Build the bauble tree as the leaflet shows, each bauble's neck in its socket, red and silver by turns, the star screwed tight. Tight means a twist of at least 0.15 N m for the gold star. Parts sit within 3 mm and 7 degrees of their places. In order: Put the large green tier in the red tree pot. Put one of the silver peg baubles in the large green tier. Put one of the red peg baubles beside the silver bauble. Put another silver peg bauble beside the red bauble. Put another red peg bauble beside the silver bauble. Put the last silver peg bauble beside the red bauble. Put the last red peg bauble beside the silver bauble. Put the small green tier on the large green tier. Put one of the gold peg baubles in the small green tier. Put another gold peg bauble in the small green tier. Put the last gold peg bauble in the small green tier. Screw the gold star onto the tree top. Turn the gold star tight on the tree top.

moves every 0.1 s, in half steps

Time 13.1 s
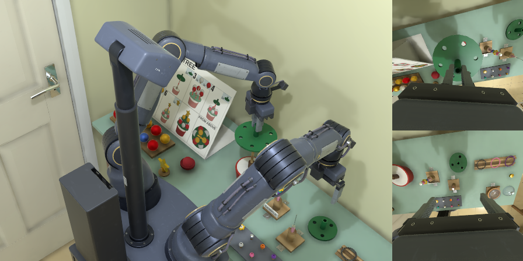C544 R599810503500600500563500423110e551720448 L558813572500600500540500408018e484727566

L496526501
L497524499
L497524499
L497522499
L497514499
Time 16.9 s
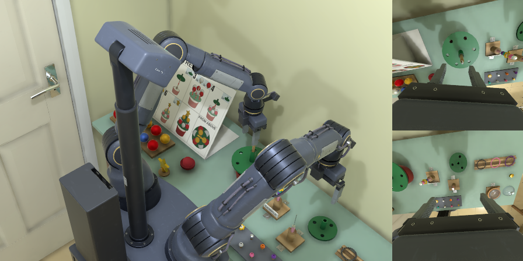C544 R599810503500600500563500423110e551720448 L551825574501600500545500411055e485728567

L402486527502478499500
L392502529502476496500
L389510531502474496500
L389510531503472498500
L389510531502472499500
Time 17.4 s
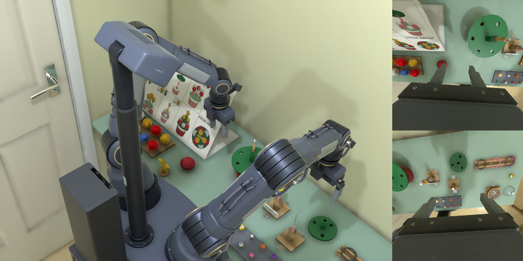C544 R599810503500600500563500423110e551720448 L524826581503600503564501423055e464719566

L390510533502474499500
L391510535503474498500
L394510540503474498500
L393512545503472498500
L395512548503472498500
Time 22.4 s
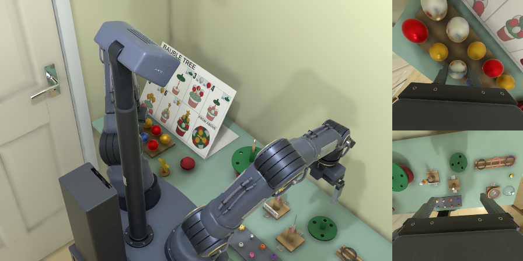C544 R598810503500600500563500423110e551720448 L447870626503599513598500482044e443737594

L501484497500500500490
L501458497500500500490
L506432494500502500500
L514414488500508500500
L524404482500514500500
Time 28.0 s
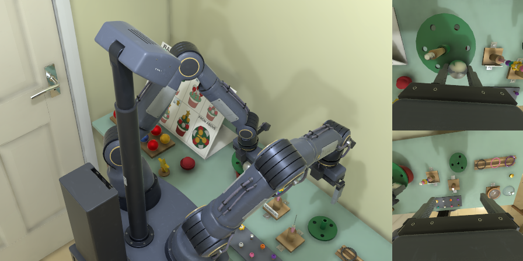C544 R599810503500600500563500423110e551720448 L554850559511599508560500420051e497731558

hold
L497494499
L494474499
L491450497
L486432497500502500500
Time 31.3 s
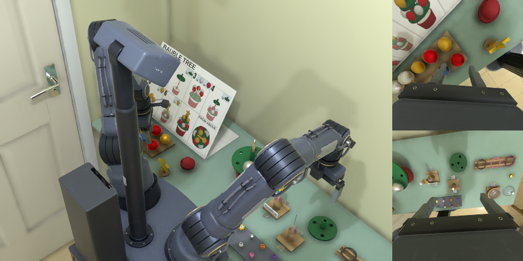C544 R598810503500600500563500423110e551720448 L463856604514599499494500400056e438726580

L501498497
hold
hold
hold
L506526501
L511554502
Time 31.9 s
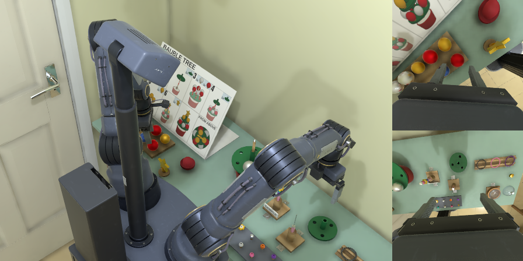C544 R598809503500600500563500423110e551720448 L464858604514599500494500400056e439727581

L512568499
L508558497
L503536498
hold
L500502500
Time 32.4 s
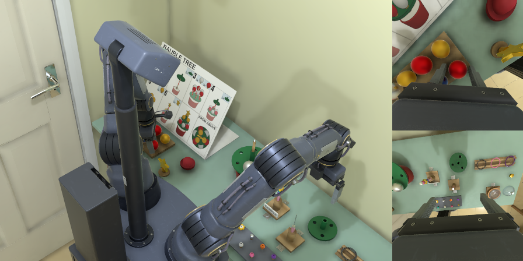C544 R598810503500600500563500423110e551720448 L466870604514599499495500400056e443736592

hold
hold
hold
L499498498500500500460
L498498497500500500460
L498498497500500500460
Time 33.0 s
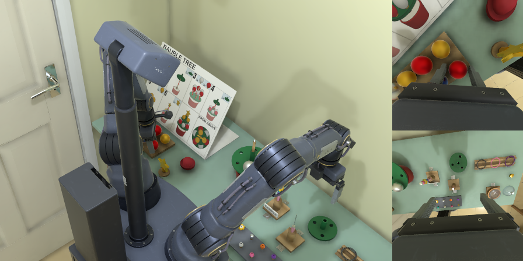C544 R598810503500600500563500423110e551720448 L466870604514599499494500400048e443736592

L499498498500500500460
L499494498500500500490
L499474498500500500490
L501448497500500500490
L510424493500502500500
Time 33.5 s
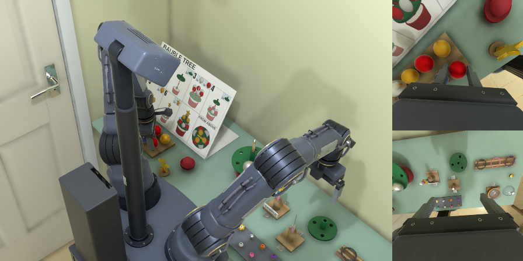C544 R598810503500600500563500423110e551720448 L466865604514599499495500400044e442732588

L521410488
L532404483500502500500
L540400481500504500500
L550410474
L564420469499504498500
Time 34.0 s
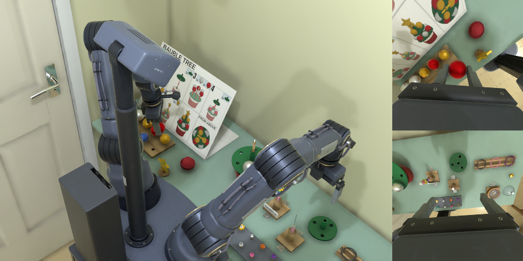C544 R598810503500600500563500423110e551720448 L475841600513599499492501400044e437718567

L581434463499504498500
L589454460
L595472455500504500500
L597486454
L602494451499504498500
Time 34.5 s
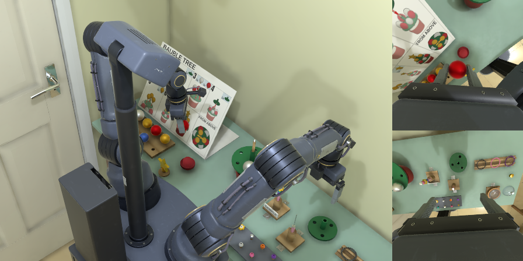C544 R599810503500600500563500423110e551720448 L498830590513599499489501401044e441717564

L600498452
L599500453499502498500
L599500453500502500500
L602498451500504500500
L599498453
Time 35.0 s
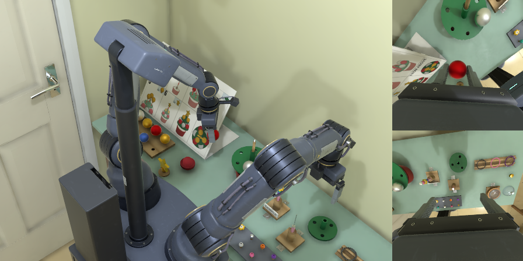C544 R599810503500600500563500423110e551720448 L525830578513599498486500401044e459720569

L593500455499502498500
L586504459499502498500
L564512469501502497500
L540520481
L516516492
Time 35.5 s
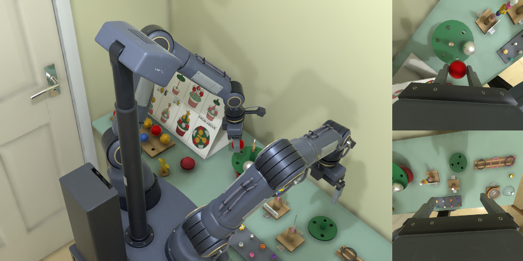C544 R599810503500600500563500423110e551720448 L544832569514599498485500401044e476724568

L503508498
hold
hold
hold
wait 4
L498524501
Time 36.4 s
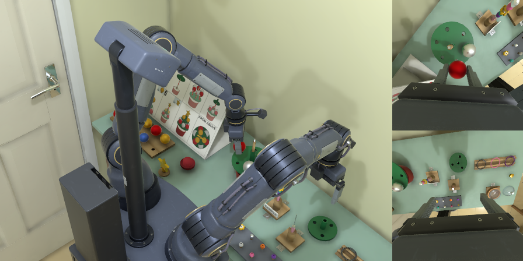C544 R599810503500600500563500423110e551720448 L545833569514599498485500401044e477724569

L498548501
L498560501
L497552499
L497540499
L497528499
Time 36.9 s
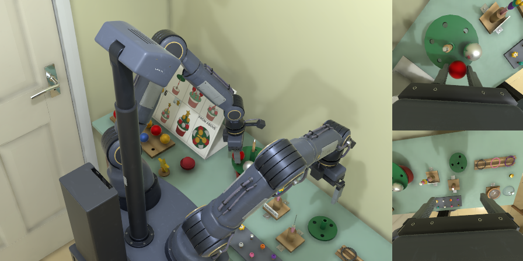C544 R599810503500600500563500423110e551720448 L545846569514599498485500401044e485729570

L499520498
L497516499
L497510499
hold
hold
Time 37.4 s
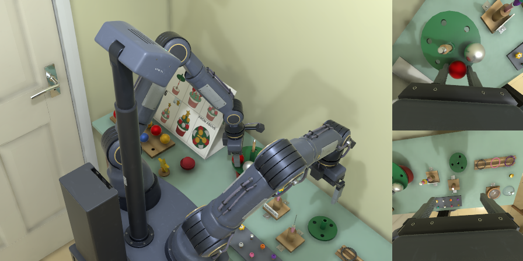C544 R599810503500600500563500423110e551720448 L545850569514599498485500401044e487731571

L497500499500502500512
hold
hold
hold
hold
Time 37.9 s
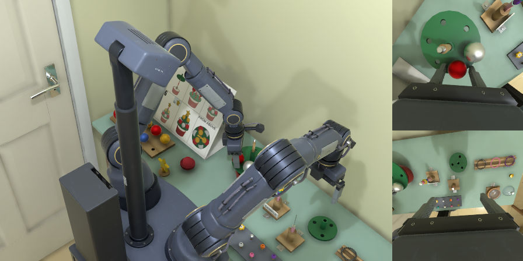C544 R599810503500600500563500423110e551720448 L545850569514599498484500401056e487731571

hold
L497484499
L494462502
L488438503500496500500
L481426508499492503500
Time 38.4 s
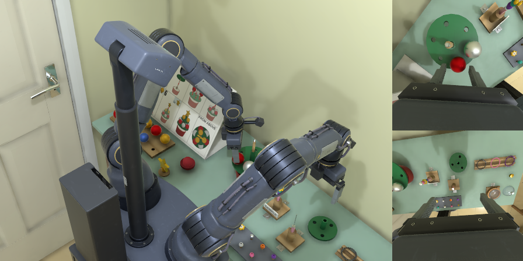C544 R599810503500600500563500423110e551720448 L543841570514599498486500401056e482728570

L465436523499484503500
L442464546499474503500
L422488567497464502500
L416496573497462502500
L415498574498462504500
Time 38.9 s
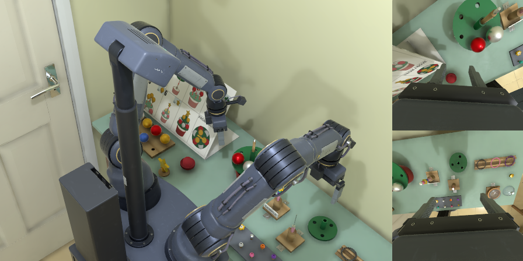C544 R599810503500600500563500423110e551720448 L527835584512599500513498401056e466722570

L414498572498462504500
L412500573498460504500
L412500573498460504500
L415500574499462503500
L415498574499462503500
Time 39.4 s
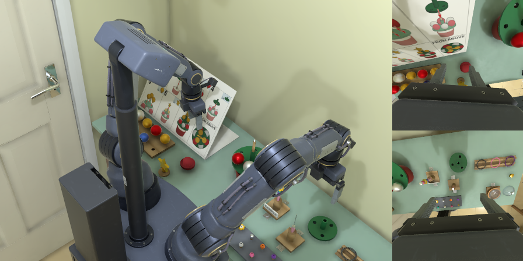C544 R599810503500600500563500423110e551720448 L504835603509600502546497411056e454720571

L414498572498462504500
L414498572498462504500
L414500572498462504500
L414500572498462504500
L414498572498462504500
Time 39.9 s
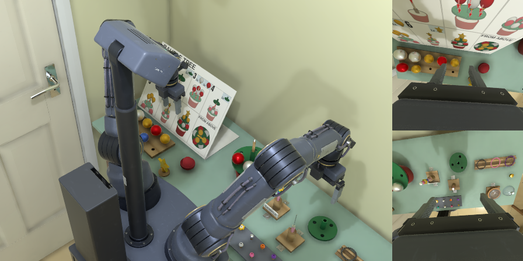C544 R599810503500600500563500423110e551720448 L482835622506600502574497433056e448721574

L413498575499460503500
L414500572499460503500
L415500571498462504500
L412500573498462504500
L415502571498462504500
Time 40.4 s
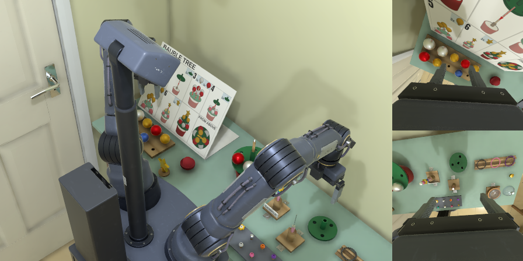C544 R598810503500600500563500423110e551720448 L460835641502600501593498462056e446725580

L412510573499462503500
L415522571499466503500
L424544563499472503500
L443568548499484503500
L462578530501494502500
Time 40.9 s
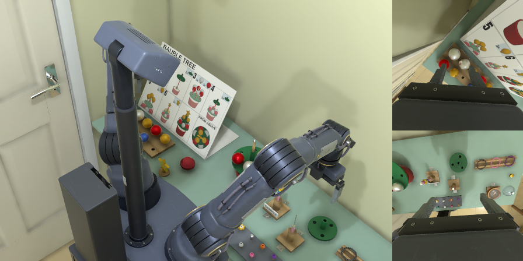C544 R598809503500600500563500423110e551720448 L441846657500600499599500485056e446738594

L480572516
L492550506
L497526499
hold
hold
hold
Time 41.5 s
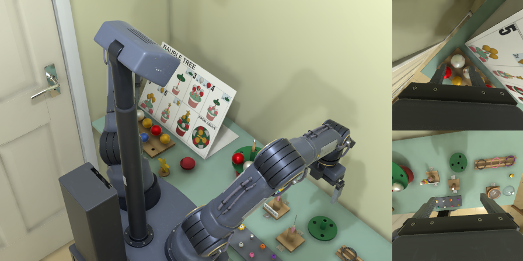C544 R598809503500600500563500423110e551720448 L439855659500600500599500485056e445745600

hold
hold
hold
L501498497
L502498496
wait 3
L499516496
